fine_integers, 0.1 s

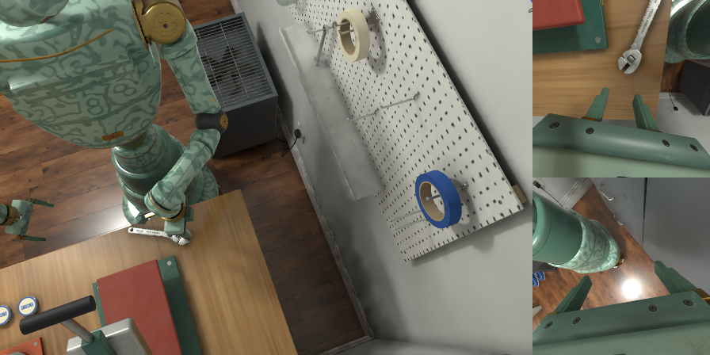R 193 -375 770, 11 45 -88, 89 -45 -12, 110. L 440 111 1018, 13 5 -99, -95 30 -11, 43. Camera 779 243 2252, -31 11 -95, 33 94 0
19295,-37506,76965,-23665,-14087,-4783,11000,43979,11128,101754,-17770,24262,-610,4281

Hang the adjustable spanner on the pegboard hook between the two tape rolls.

19300,-37513,76968,-23662,-14085,-4789,11000,41774,5931,97186,-17602,26211,-1072,4281
